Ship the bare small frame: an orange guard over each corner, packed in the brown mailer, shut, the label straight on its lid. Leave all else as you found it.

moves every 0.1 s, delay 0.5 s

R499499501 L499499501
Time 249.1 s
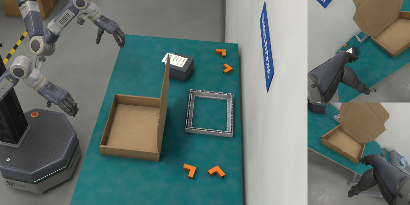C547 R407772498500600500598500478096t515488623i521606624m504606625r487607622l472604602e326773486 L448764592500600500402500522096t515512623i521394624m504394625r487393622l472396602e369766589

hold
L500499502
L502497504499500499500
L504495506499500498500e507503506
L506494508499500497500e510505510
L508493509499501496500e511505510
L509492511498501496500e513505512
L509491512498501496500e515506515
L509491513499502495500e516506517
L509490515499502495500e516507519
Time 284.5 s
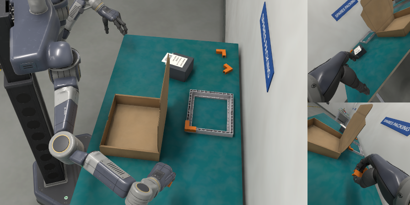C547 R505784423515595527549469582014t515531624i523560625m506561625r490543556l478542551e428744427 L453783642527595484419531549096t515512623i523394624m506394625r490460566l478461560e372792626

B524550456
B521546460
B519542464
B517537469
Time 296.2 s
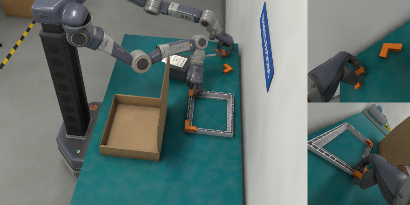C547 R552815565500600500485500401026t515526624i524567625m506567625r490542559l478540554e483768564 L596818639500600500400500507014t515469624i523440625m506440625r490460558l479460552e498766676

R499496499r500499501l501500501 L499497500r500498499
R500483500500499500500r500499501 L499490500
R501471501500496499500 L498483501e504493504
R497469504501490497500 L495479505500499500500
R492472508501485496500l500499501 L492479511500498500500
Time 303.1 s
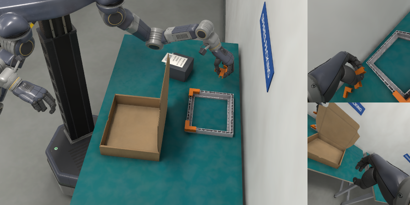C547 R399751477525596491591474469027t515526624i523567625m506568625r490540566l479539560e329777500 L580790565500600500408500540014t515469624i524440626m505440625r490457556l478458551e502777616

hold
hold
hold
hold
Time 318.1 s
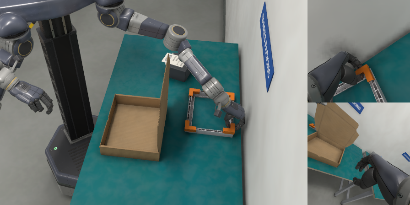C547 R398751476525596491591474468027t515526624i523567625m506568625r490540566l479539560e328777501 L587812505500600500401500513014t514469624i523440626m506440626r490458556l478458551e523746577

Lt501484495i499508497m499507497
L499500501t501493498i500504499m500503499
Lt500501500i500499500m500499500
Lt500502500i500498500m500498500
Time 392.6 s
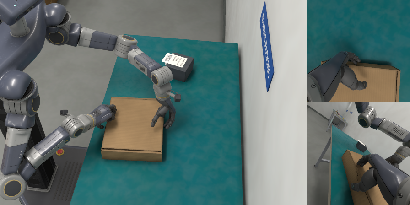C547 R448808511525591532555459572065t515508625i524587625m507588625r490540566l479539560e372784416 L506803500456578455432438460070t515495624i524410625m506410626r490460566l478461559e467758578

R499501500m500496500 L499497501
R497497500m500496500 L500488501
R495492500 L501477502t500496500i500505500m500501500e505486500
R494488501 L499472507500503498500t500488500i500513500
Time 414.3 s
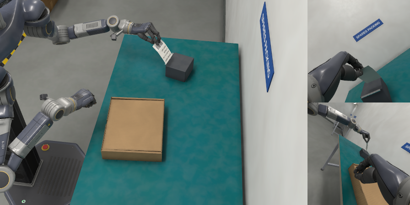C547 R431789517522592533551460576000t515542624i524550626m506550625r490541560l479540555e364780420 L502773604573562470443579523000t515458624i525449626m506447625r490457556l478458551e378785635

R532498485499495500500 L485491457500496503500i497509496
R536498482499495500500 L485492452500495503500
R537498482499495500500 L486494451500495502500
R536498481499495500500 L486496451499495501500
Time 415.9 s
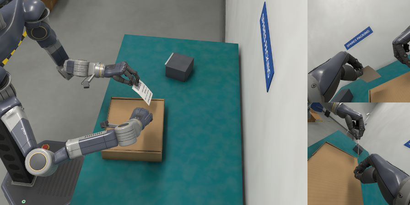C547 R488786487512593534527464589000t515542624i524550626m506550625r490541560l479540555e404761424 L479769526577562486438578502000t515458625i524449626m506447625r490457556l478458551e392804593

R503499497 L497504495500499500500
L498500500500500500500
L499499501
hold
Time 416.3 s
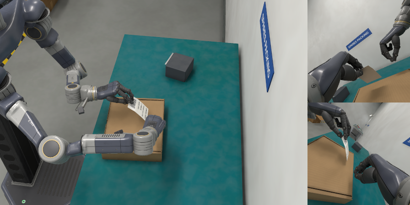C547 R500785477509594533521465591000t515542624i524550626m506550625r490541560l479540555e415753432 L474777508583556495444582494000t515458625i524449626m506447625r490457556l478458551e403801583

hold
hold
hold
hold
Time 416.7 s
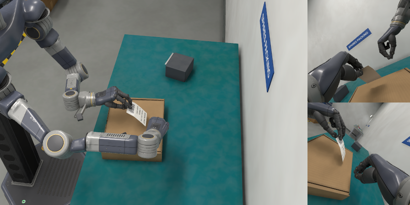C547 R501785475509594533521465592000t515542624i524550626m506550625r490541560l479540555e419750435 L473779506583556497444583493000t515458625i524449626m506447625r490457556l478458551e405800579

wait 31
Lt503485494i497508497m500507496
hold
hold
hold
hold
hold
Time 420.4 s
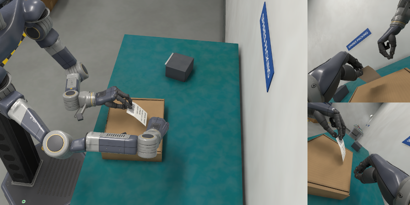C547 R501785475509594533521466592000t515542624i524550626m506550625r490541560l479540555e419750435 L473779506583556497444583493000t515458625i524449626m506447625r490457556l478458551e405800579

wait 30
Lt503485494i498508497
hold
hold
hold
hold
hold
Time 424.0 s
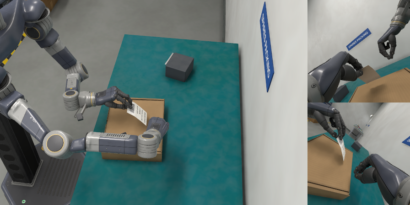C547 R501785475509594533521466592000t515542624i524550626m506550625r490541560l479540555e419750435 L473779506583556497444583493000t515458624i524448626m507447625r490457556l478458551e405800579

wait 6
R498500502 L499500501
R495502507499502500500 L499505501501500505500
R491504512497504500500 L499511501503499509500
R487505516496505501500 L498516501502499506500
R486506519496505501500e488508489 L497520501
R487509521496506501500e491506491 L495521501
R488510522496506501500 L493519501
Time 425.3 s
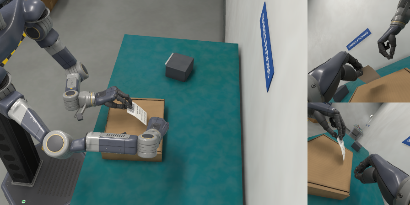C547 R501785475509594533521466592000t515542624i524550626m506550625r490541560l479540555e419750435 L473779506583556497444583493000t515458624i524448626m507447625r490457556l478458551e405800579

R489510520496505501500 L493518501
R491509518496505501500 L493516501
R493509516497505502500 L493514502
R493508515497504502500 L494512501
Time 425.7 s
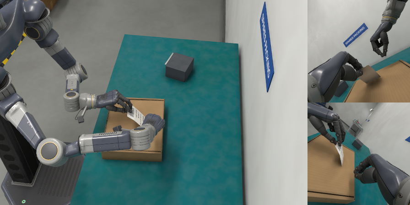C547 R497788481510596527528471592000t515542624i524550626m506550625r490541560l479540555e413755430 L473787506578563499437578495000t515458624i524448626m507447625r490457556l478458551e404801579

R494507514497503501500 L495509501
R495505512498502500500 L496507501e500500502
R496502507499501500500 L497504501
hold
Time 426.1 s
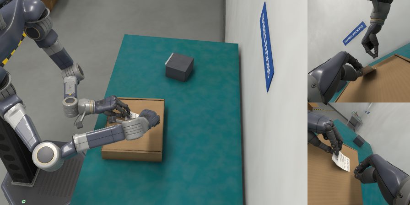C547 R493793489510597520536477590000t515542624i524550626m506550625r490541560l479540555e409757427 L470795506578563499437578495000t515458624i524448626m507447625r490457556l478458551e399803581

R499499501
R499499501
hold
hold
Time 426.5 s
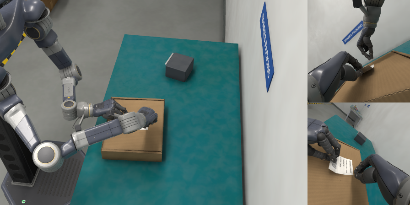C547 R491796495509598516541481589000t515542624i524550626m506550625r490541560l479540555e409758428 L468800506578563499437578495000t515458624i524448626m507447625r490457556l478458551e397803582

hold
L499499502
hold
Lt502485494i499507497m499506497
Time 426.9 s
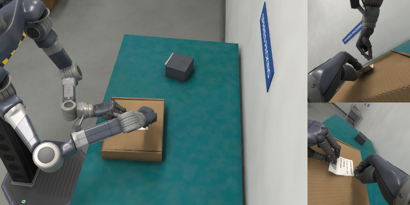C547 R490796495509598516541482589000t515542624i524550626m506550625r490541560l479540555e409758428 L468800506578563499437578495000t515458624i524448626m507447625r490457556l478458551e397803582

hold
hold
hold
hold
hold
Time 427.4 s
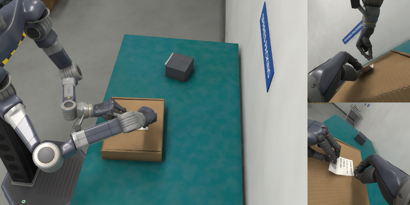C547 R490796495509598516541482589000t515542624i524550626m506550625r490541560l479540555e409758428 L468800506578563499437578495000t516458624i524448626m507447625r490457556l478458551e397803582

hold
hold
hold
hold
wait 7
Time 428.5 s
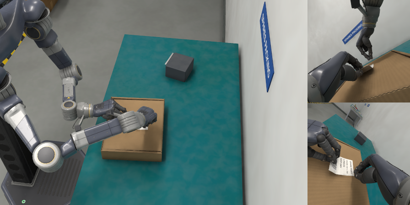C547 R490796495509598516541482589000t515542624i524550626m506550625r490541560l479540555e409758428 L468800506578563499437578495000t516458624i525447626m507447625r490457556l478458551e397803582

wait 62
R502496492502498499500e500498499 L501495501
R504493482503496498500 L503490501
R505491477504494498500 L504486501
R505491478505494498500 L505484501
R505492481504495499500 L505483500
R504493485503496499500 L504483500
R501495492502497499500 L503482501
L503483501
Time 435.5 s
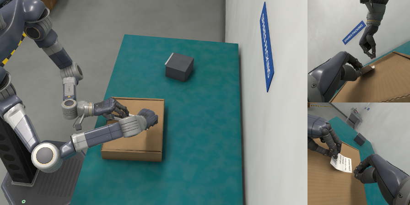C547 R492794490510598519537478590000t515542624i524550626m506550625r490541560l479540555e409758427 L469797506578563500437578495000t516458624i525447626m507447625r490457556l478458551e398803582

L502483501
L501484501
L501486501
L500489500
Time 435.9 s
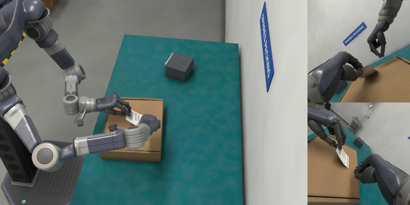C547 R494791482511596526530472591000t515542624i524550626m506550625r490541560l479540555e409758428 L471790506578563499437578495000t516458624i525447626m507447625r490457556l478458551e402802580

L499494501
hold
hold
L499499501
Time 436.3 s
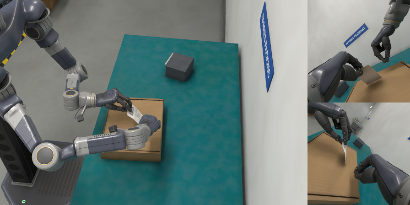C547 R494791482511596527529471591000t515542624i524550626m506550625r490541560l479540555e409758428 L473782506578563499437578495000t516458624i525447626m507447625r490457556l478458551e406800578

hold
hold
hold
hold
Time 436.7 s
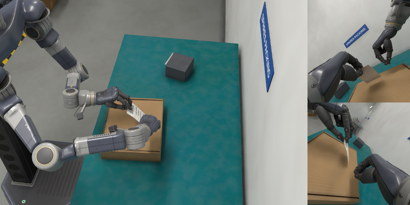C547 R494791482511596526529472591000t515542624i524550626m506550625r490541560l479540555e409758428 L473781506578563499437578495000t516458624i525447626m507447625r490457556l478458551e406799578

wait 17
Lt503485494i497508497
hold
hold
hold
hold
hold
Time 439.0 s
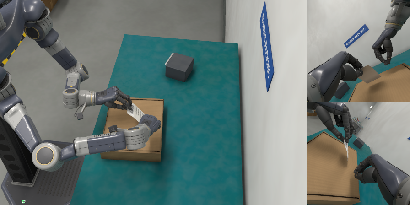C547 R494791482511596526529472591000t515542624i524550626m506550625r490541560l479540555e409758428 L473781506578563499437578495000t516458624i525447626m507447625r490457556l478458551e406799578

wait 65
Lt503486494
hold
hold
hold
hold
hold
hold
hold
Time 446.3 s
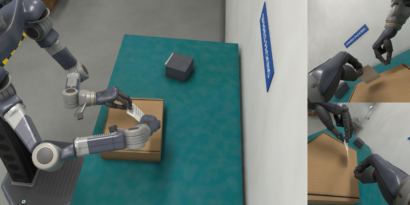C547 R494791482511596526529472591000t515542624i524550626m506550625r490541560l479540555e409758428 L473781506578563499437578495000t515458624i524447626m507447625r490457556l478458551e406799578

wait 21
Lt502486495
hold
hold
hold
hold
hold
hold
hold
hold
hold
hold
R498501505499501500500 L499502501501502500500
R497502509498502501500 L499505502501504500500
R496502510498503501500 L498509502501505500500
R495502511498503500500e499499498 L497512502501504500500
R495503511498502500500e499498498 L496514501
R495503511498502501500 L495516501
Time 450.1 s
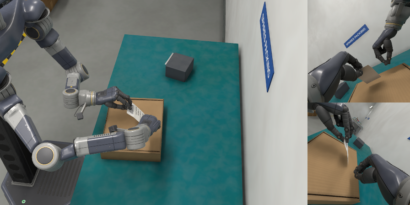C547 R494791482511596526530472591000t515542624i524550626m506550625r490541560l479540555e409758428 L473781506578563499437578495000t515458624i524447626m507447625r490457556l478458551e406800578

R496503511498503501500 L494517501
R496503511498503501500 L494517501e493502504
R496502510498503500500 L493516501
R496502510498502500500 L493514502
